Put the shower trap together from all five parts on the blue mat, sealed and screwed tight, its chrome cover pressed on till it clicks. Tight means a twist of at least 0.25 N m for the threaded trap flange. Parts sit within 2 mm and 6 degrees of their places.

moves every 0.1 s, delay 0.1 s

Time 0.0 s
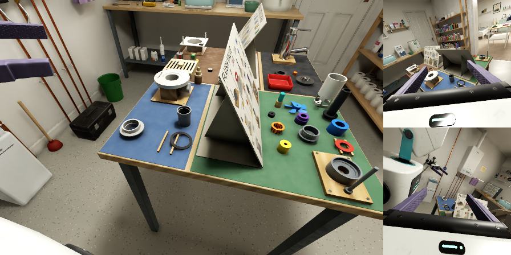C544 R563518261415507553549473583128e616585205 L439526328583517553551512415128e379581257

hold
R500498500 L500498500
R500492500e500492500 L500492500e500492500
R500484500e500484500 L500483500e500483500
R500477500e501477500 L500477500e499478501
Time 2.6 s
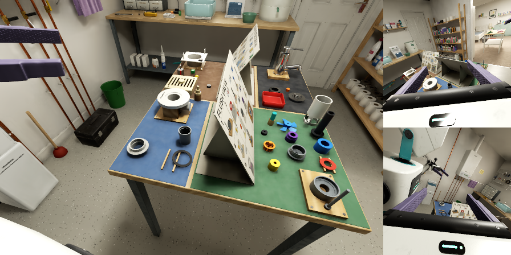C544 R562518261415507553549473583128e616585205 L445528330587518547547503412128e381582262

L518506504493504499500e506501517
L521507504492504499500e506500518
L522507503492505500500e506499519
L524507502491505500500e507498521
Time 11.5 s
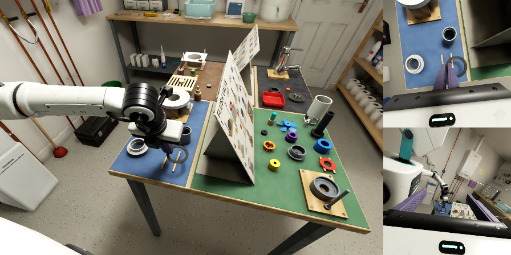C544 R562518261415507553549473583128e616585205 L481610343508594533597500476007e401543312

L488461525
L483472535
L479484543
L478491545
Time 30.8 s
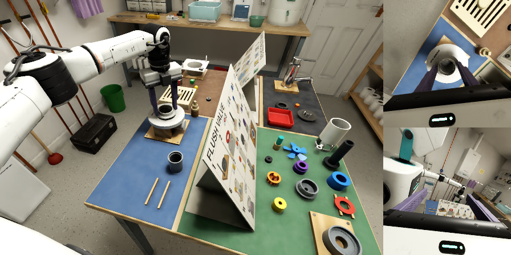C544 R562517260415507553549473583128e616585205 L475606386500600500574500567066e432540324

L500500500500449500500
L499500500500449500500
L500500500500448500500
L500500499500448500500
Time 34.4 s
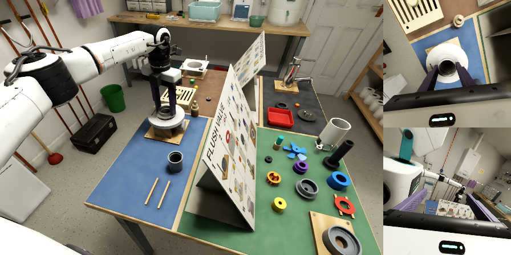C544 R562517261415507553549473583128e616585205 L475607386500600500583500445056e432540324

L500500501500525499500
L500500501500518499500
L500500501500517499500
L500500501500517499500
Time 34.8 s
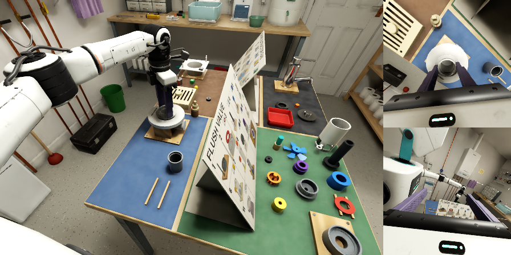C544 R562517261415507553549473583128e616585205 L475607386500600500551500414056e432540324

L500500501500519499500
L500500501500531499500
L500500500500544499500
L500500500500550500500
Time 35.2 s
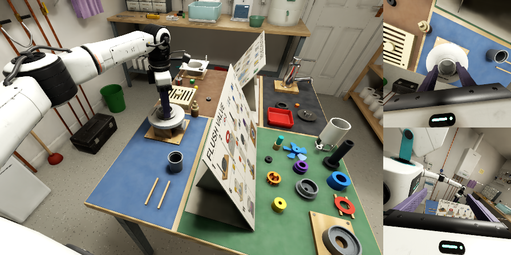C544 R562517261415507553549473583128e616585205 L475607386500600500510500400056e432540324

L500500500500551500500
L500500500499552500500
L500500500500552500500
L500500500500552500500
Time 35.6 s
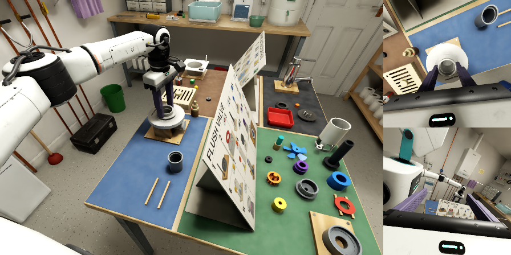C544 R562517261415507553549473583128e616585205 L475607386500600500437500422056e432540324

L500500500500551500500
L500500500500551500500
L500500500500552500500
L500500500500552500500
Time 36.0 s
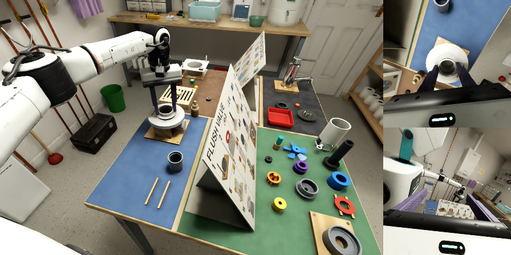C544 R562517260415507553549473583128e616585205 L475607386500600500402500479056e432540324

L500500500500548501500
L500500500500530500500
hold
hold
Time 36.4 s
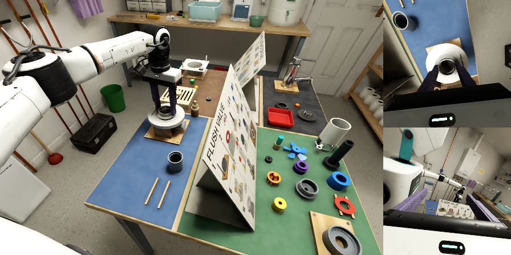C544 R562517260415507553549473583128e616585205 L475607386500600500409500542056e432540324

L500500500500500500500
L500500500500500501510
hold
hold
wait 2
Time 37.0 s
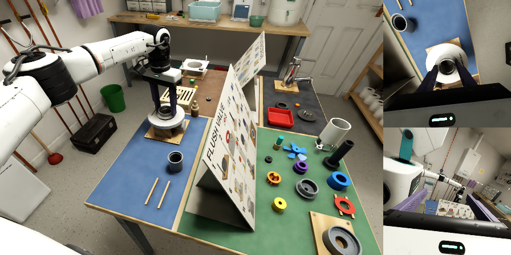C544 R562517261415507553549473583128e616585205 L475607386500600500410500543066e432540324

L500500500500500500500
L500500500500497500500
L500500500500479500500
L500500500500459500500
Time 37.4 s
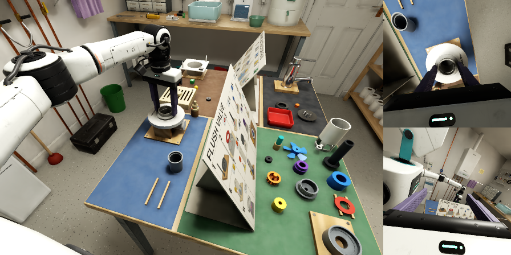C544 R562517260415507553549473583128e616585205 L475607386500600500405500531066e432540324

L500500500500450500500
L500500500500449500500
L500500500500448500500
L500500500500448500500
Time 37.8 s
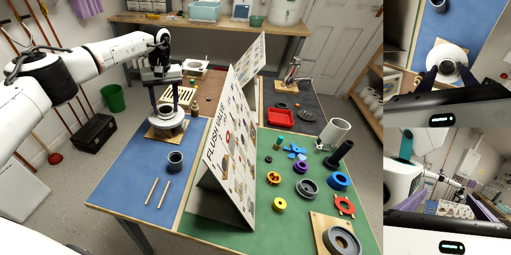C544 R562517261415507553549473583128e616585205 L475607386500600500406500465066e433540324

L500500500500449500500
L500501500500449500500
L500501500500448500500
L500500500500448500500
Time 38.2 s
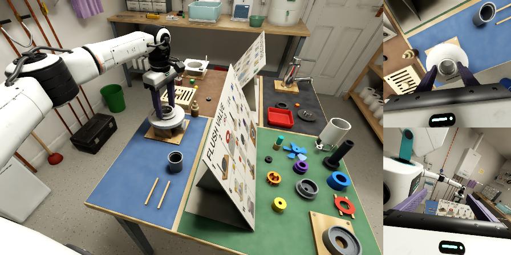C544 R562517261415507553549473583128e616585205 L475607386500600500458500409066e433540324

L500500500500449500500
L500500500500449500500
L500500500501449500500
L500500500501449500500e497497500
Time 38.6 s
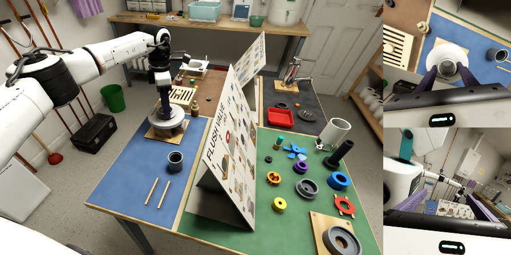C544 R562517260415507553549473583128e616585205 L475607386500600500534500406066e433541324

L500500500500448500500
L500499500500448500500
L500500500500449500500
L500500500500449500500
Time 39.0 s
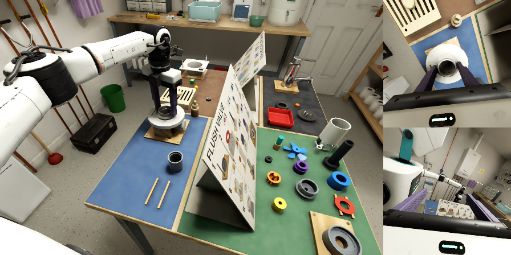C544 R562517261415507553549473583128e616585205 L475607386500600500594500466066e432540324

L500500500500448500500
L500500500500448500500
L500500500500449500500
L499500500500449500500
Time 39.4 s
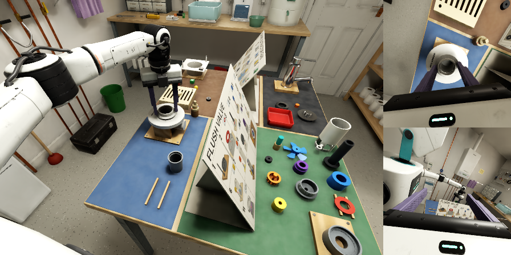C544 R562517261415507553549473583128e616585205 L475607386500600500591500542066e432540324

L500500500500449500500
L500500500500449500500
L500500500500448500500
L500500500500448500500
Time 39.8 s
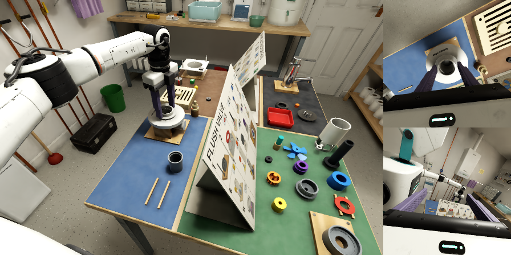C544 R562517260415507553549473583128e616585205 L475607386500600500544500590066e432541324

L500500500500449500500
L500500500500449500500
L500500500500448500500
L500500500500452500500
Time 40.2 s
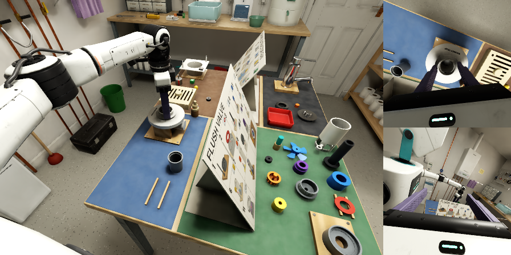C544 R562517261415507553549473583128e616585205 L475607386500600500468500595066e432541324

L500500499499470500500
hold
L500500500500499500500
hold
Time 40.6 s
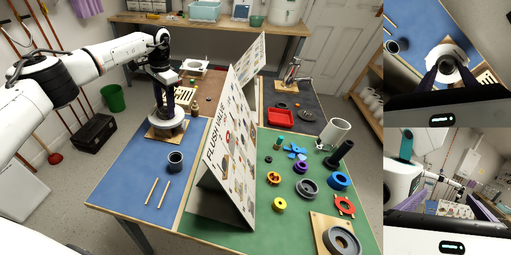C544 R562517261415507553549473583128e616585205 L475607386500600500436500577066e432541324

hold
L500500500500500500460
L500500500500500500460
L500500500500500500460
hold
L500500500500500500460
L500500500500500500490
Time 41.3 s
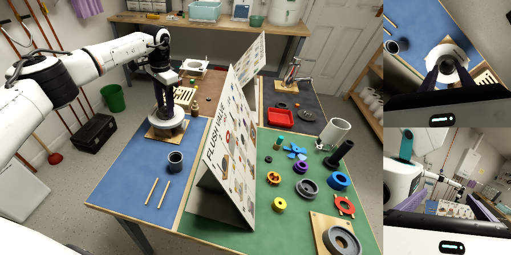C544 R562517261415507553549473583128e616585205 L475607386500600500436500577056e432541324

L500500500500504500490
L500500500500522500490
L500500500500541500500
L500500500500550500500
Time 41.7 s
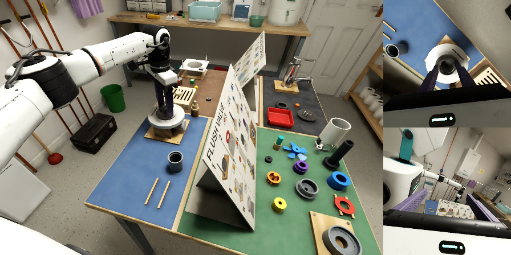C544 R562517261415507553549473583128e616585205 L475607386500600500448500585056e432541324

L500500500500551500500
L500500500500551500500
L500500500500552500500
L500500500500552500500
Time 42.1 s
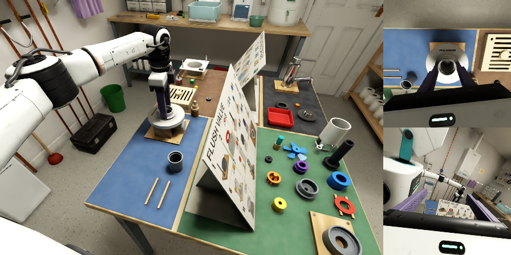C544 R562517260415507553549473583128e616585205 L475607386500600500531500595056e432541324

L500500500500551500500
L500500500500551500500
L500500500500552500500
L500500500500552500500
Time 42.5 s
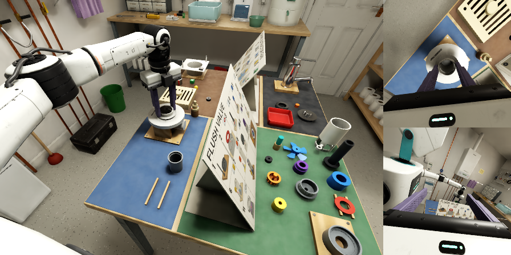C544 R562517261415507553549473583128e616585205 L475607386500600500584500555056e432541324

L500500500500551500500
L500500500500551500500
L500500500500549500500
L500500500500537500500
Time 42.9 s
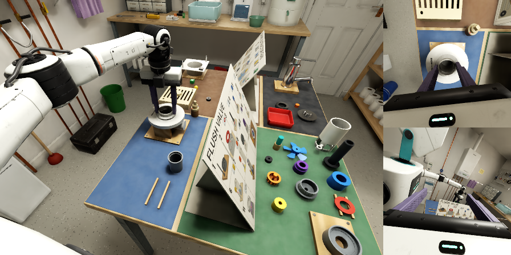C544 R562517260415507553549473583128e616585205 L475607386500600500596500471056e432541324

L500500500500525500500
L500500500500519500500
L500500500500517500500
L500500500500517500500
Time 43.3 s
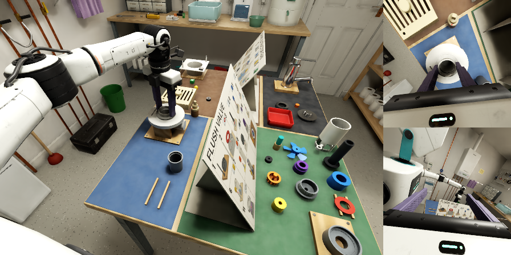C544 R562517261415507553549473583128e616585205 L475607386500600500580500439056e432541324

L500500500500517500500
L500500500500517500500
L500500500500516500500
L500500500500516500500
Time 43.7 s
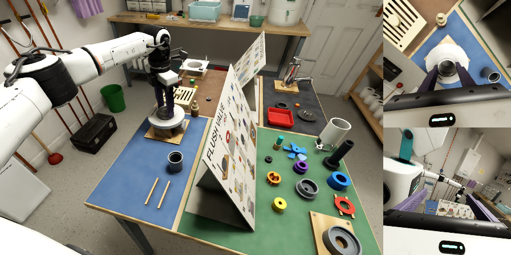C544 R562517260415507553549473583128e616585205 L475607386500600500561500421056e432541324

L500500500500517500500
L500500500500517500500
L500500500500519500500
L500500500500532500500
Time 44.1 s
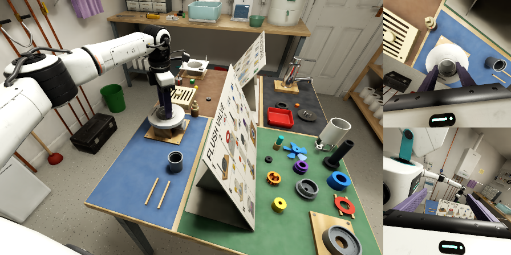C544 R562517260415507553549473583128e616585205 L475607386500600500539500408056e432540324

L500500500500545500500
L500500500500550500500
L500500500500551500500
L500500500500551500500
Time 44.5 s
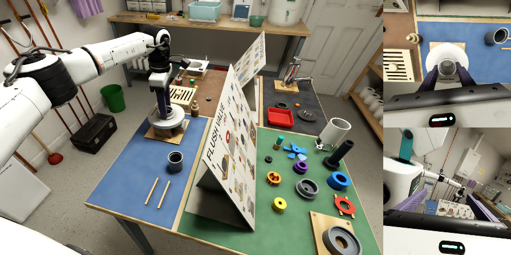C544 R562517260415507553549473583128e616585205 L475607386500600500471500404056e432540324

L500500500500551500500
L500500500500552500500
L500500500500552500500
L500500500500552500500
